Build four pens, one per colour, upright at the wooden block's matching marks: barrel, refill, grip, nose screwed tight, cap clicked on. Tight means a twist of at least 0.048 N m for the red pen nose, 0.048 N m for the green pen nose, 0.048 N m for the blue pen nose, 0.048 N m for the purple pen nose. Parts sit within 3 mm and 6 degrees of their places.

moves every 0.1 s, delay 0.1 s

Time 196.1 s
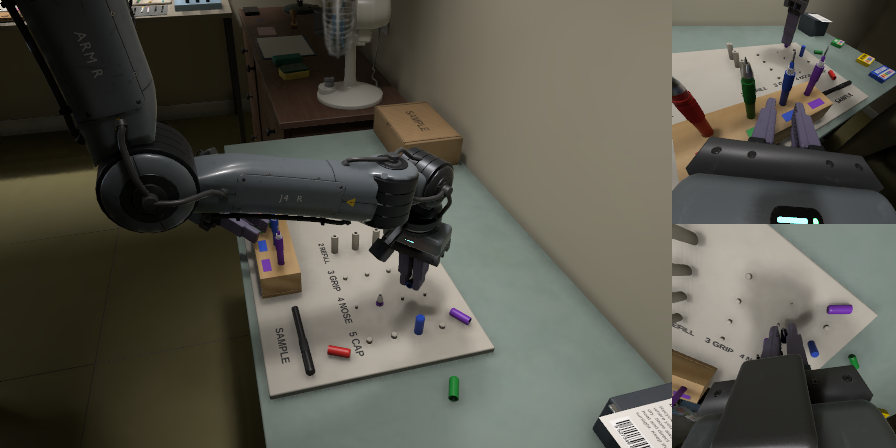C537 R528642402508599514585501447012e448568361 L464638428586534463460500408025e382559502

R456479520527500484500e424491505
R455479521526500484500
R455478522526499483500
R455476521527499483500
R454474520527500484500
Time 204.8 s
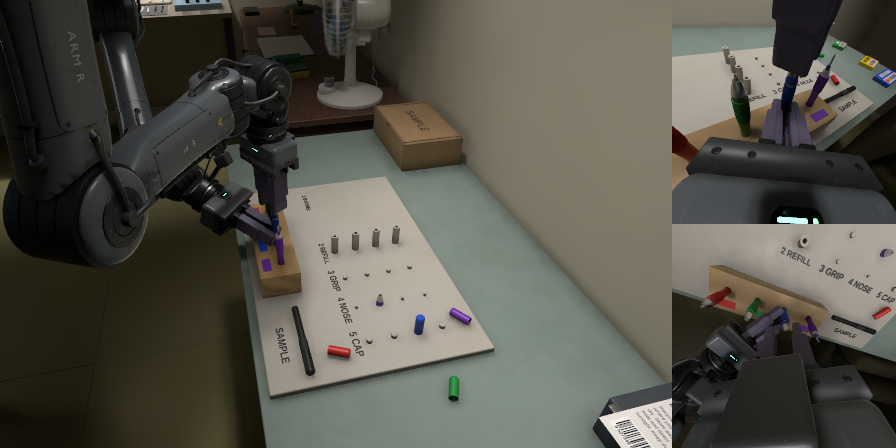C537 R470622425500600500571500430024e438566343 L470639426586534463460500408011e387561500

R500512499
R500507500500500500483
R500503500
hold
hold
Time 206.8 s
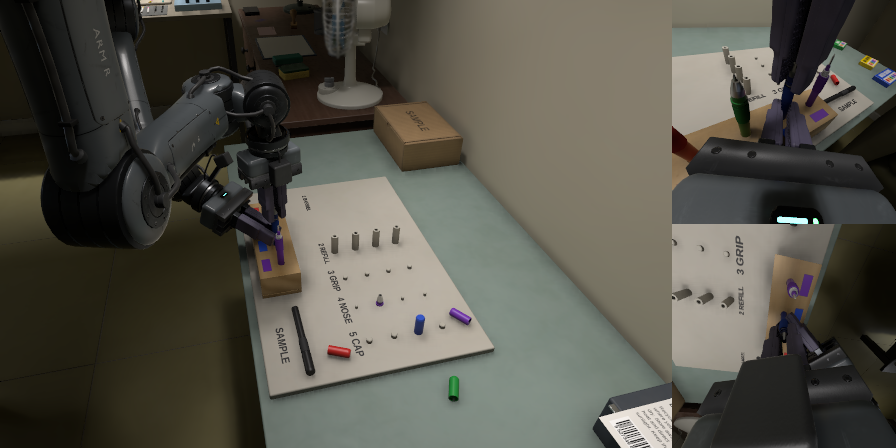C537 R470627425499600500413500450012e443567350 L470639425586534463460500408011e387561500

R500500500500553500500e500499500
R500500500500551500500e501499500
R500500500499545500500e501499499
R500500500499536500500
R500500500500520499500
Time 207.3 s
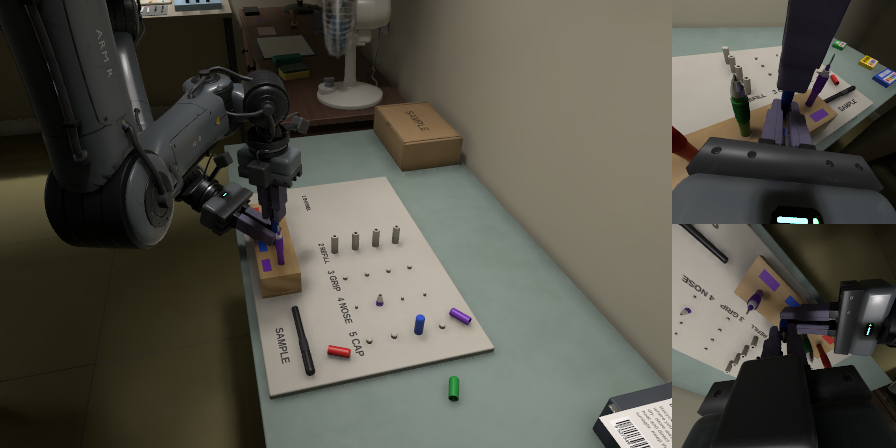C537 R470627425499600500410499543012e443567350 L470639426586534463460500408011e387561500

R500500500500506499500
R500500499500501500500
hold
R500500500
R500500500500500500510
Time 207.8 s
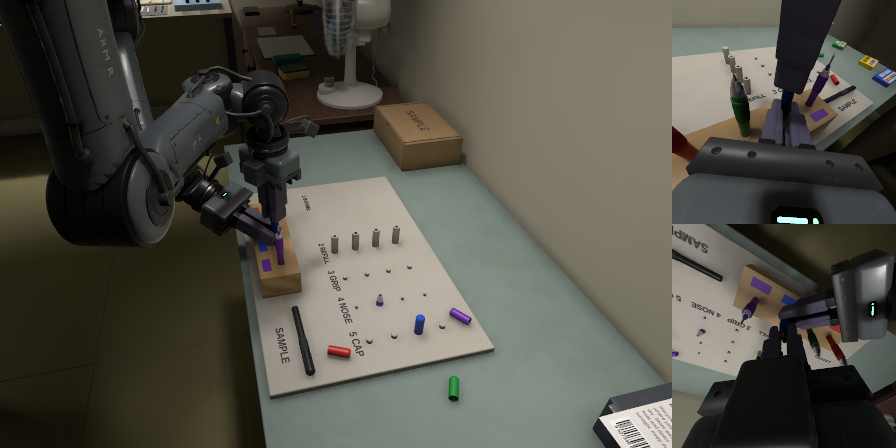C537 R470627425500600500419500559012e443567351 L470639425586534463460500408011e387561500

R500500500500500500507
hold
hold
hold
hold
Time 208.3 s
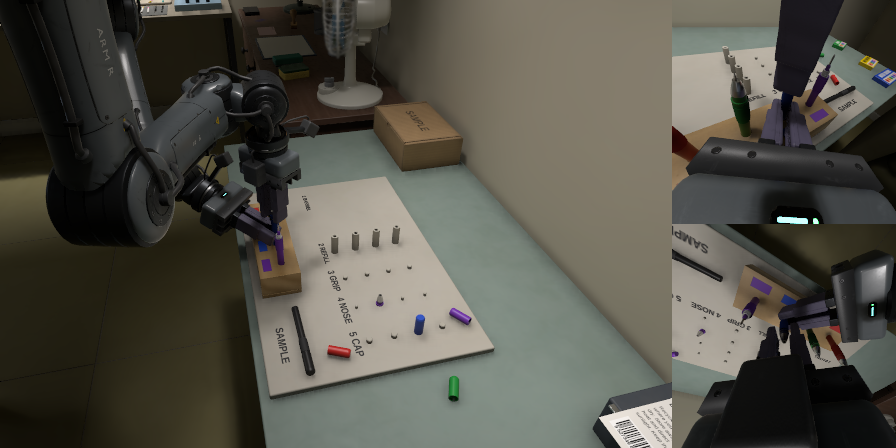C537 R470627425500600500419500559019e443567351 L470639426586534463460500408011e387561500

R500500500500497500500
R500500500500485500500
R500500500500470500500
R500500500500457500500
R500500500500449500500
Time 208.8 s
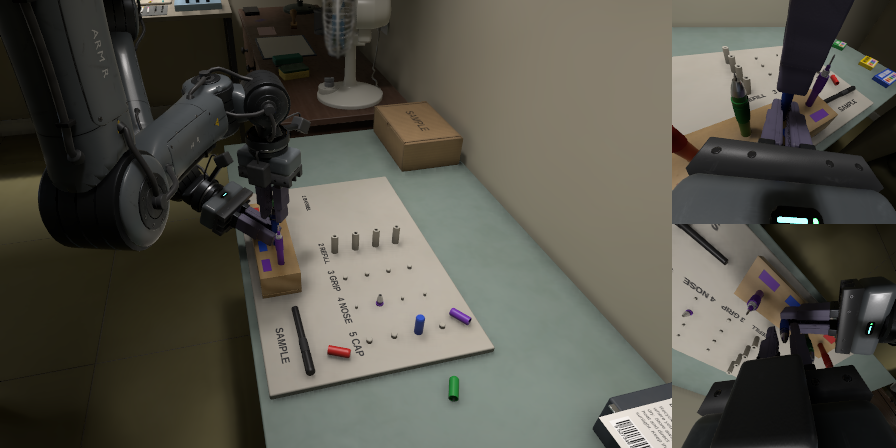C537 R470627425500600500404500529019e442567349 L470639426586534463460500408011e387561500

R500500500500446500500
R500500500500446500500
R500500500500446500500
R500500500501446500500
R500500500501446500500
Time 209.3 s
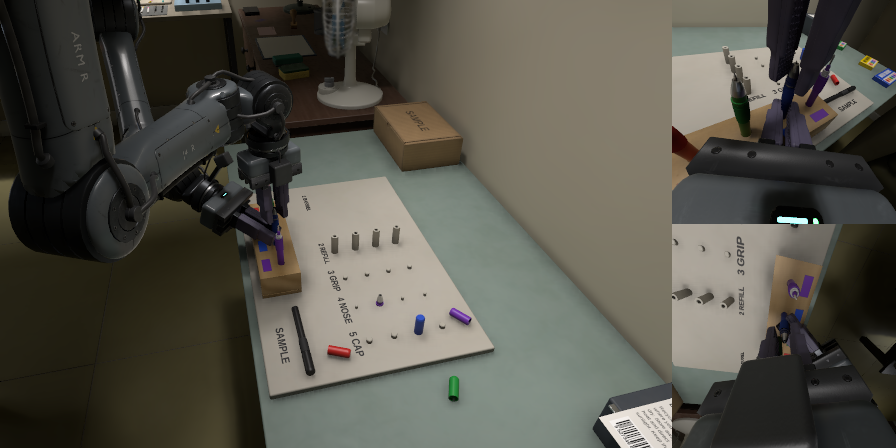C537 R470628425500600500426500432019e438567345 L470639426586534463460500408011e387561500

R499500500500446500500
R500500500500446500500
R500500500500445500500
R500500500500445500500
R500500501500446500500
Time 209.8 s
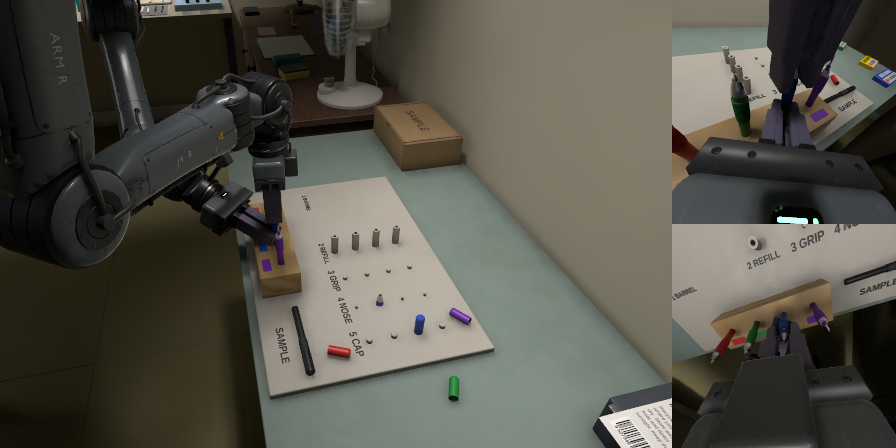C537 R470628425500600500523500403019e434566343 L470639426586534463460500408011e387561500

R500500501500446500500
R500500500500446500500
R500500500500446500500
R500500500500446500500
R500500500500445501500
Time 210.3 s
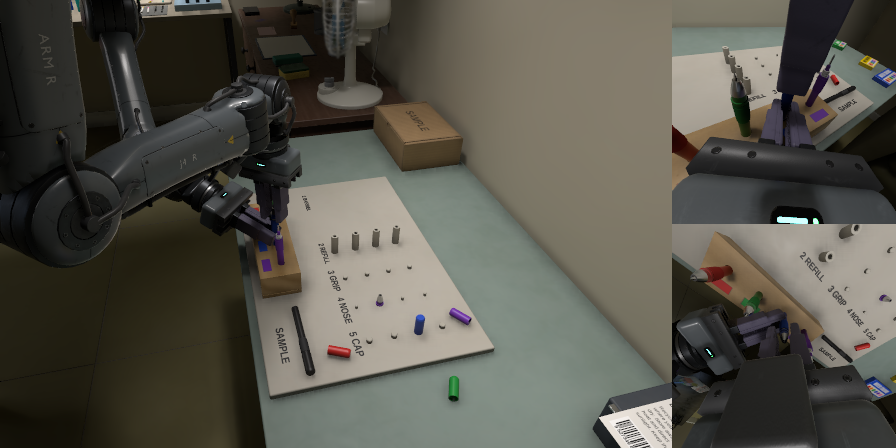C537 R470627425501600500596500471019e431566344 L470639426586534463460500408011e387561500

R499500500500445501500
R499500501500446500500
R500500500500446499500
R500500500500446500500
R500500500500446500500e498502517
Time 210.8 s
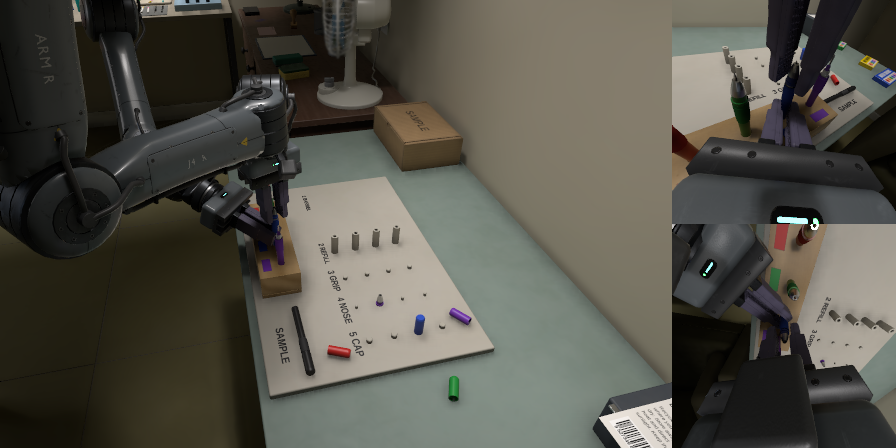C537 R470627425500600500573500569019e430566348 L470639426586534463460500408011e387561500

R500500500500445500500
R500500500500447500500
R499500500500454500500e500500510
R500500500500464500488e500500505
R500500500499480500500
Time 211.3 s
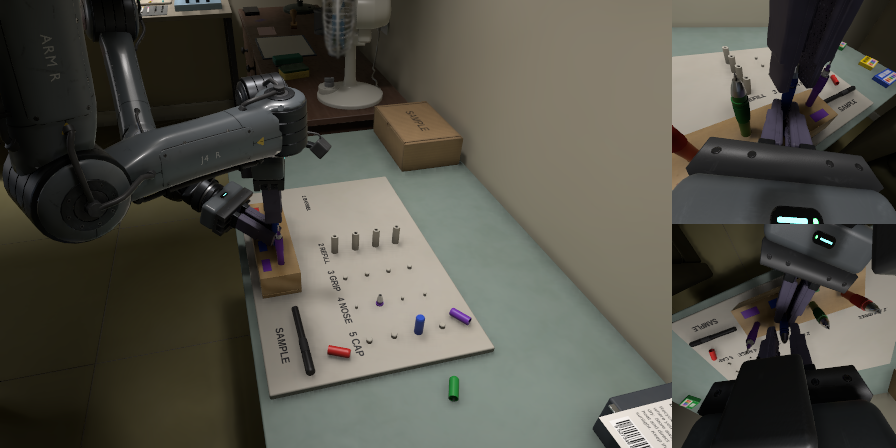C537 R470627425500600501485500599019e430567356 L470639426586534463460500408011e387561500

R500500500500493500500
hold
hold
hold
R500500500499503500500
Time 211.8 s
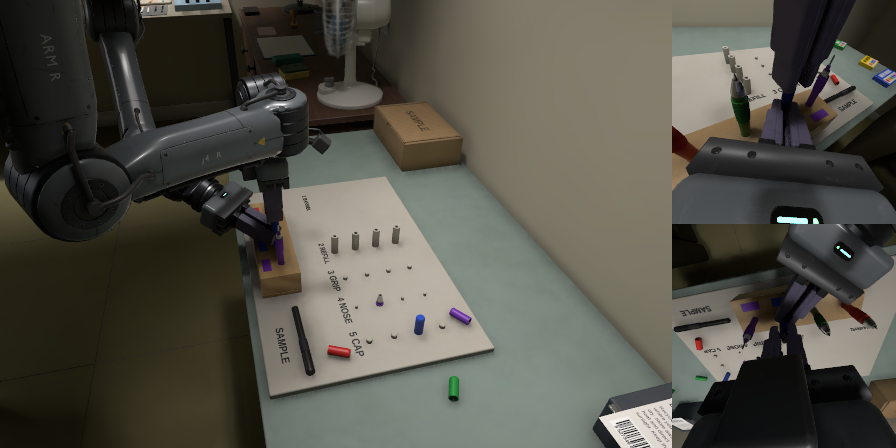C537 R470627425500600501473499596012e430567356 L470639426586534463460500408011e387561500

R500500500499516500500
R500500500500531500504
R500500500500543500500
R500500500500551500500
R500500500500554500500
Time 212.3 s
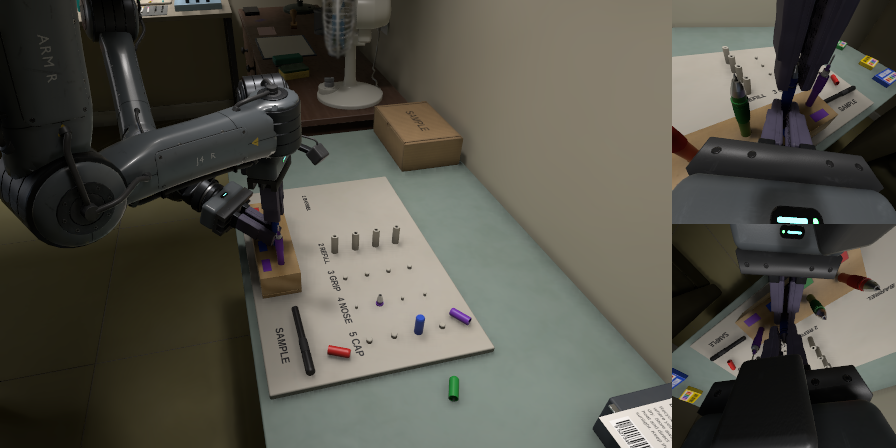C537 R470628425500600500526500596012e429567354 L470639426586534463460500408011e387561500

R500500500500555500500
R500500500500555500500
R500500500500555500500
R500500500500555500500
R500500500500555500500
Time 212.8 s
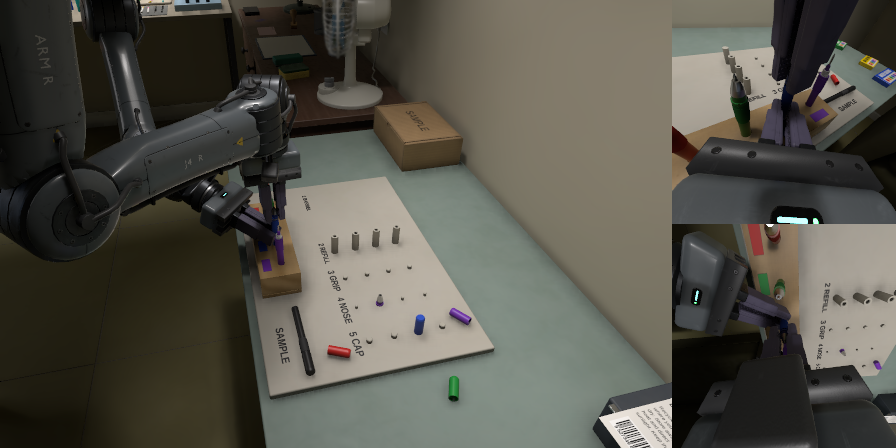C537 R470628425500600500597500524012e430566347 L470639426586534463460500408011e387561500

R500500500500555500500
R500500500500555500500
R500500500500554500500
R500500500500554500500
R500500500500555500500
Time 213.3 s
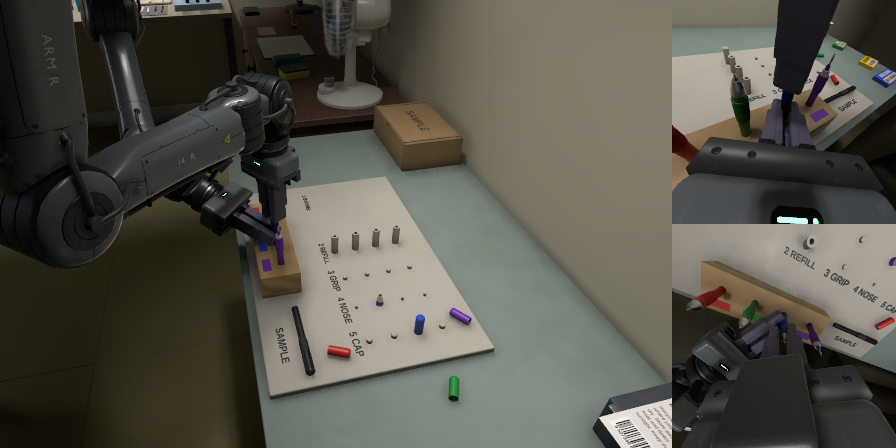C537 R470628425500600500568500427012e432566344 L470639426586534463460500408011e387561500

R500500500500555500500
R500500500500555500500
R500500500500555500500
R500500500500555500500
R500500500500555500500
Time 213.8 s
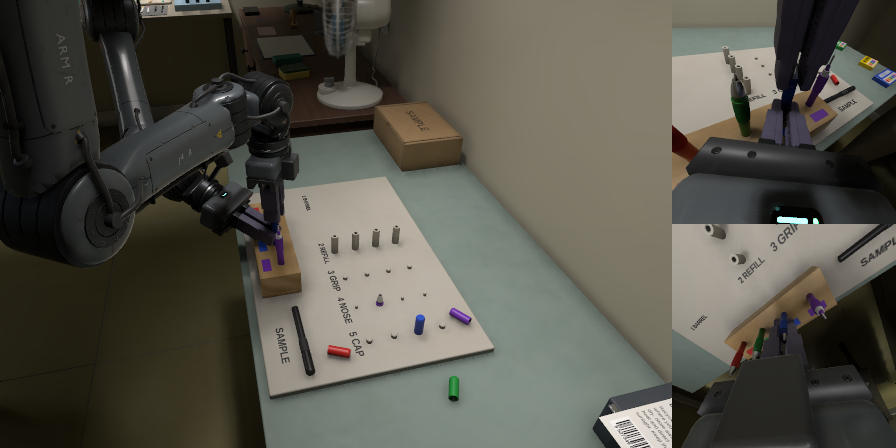C537 R470628425500600500469500405012e435566344 L470639426586534463460500408011e387561500

R500500500500555500500
R500500500500555500500
R500500500500555500500
R500500500500555500500
R500500500500555500500
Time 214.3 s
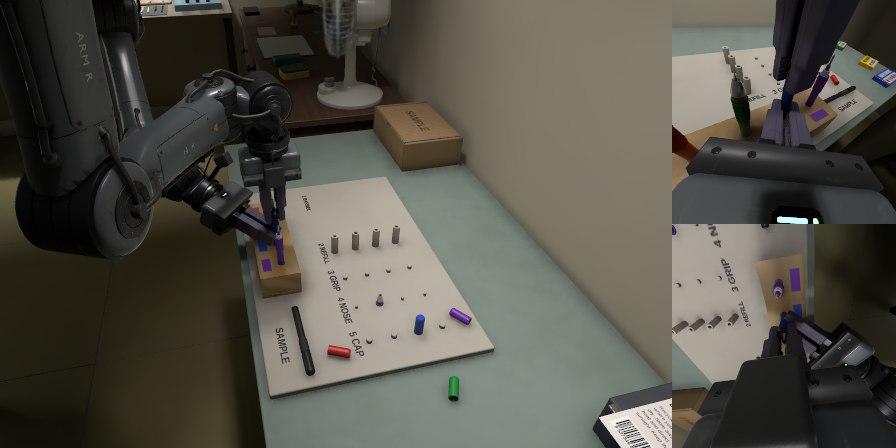C537 R470628425499600500402500481012e439567347 L470639426586534463460500408011e387561500

R500500500499553500500
R500500500499546500500
R500500500500537499500e504500503
R500500500500521499500
R500500500500507500500
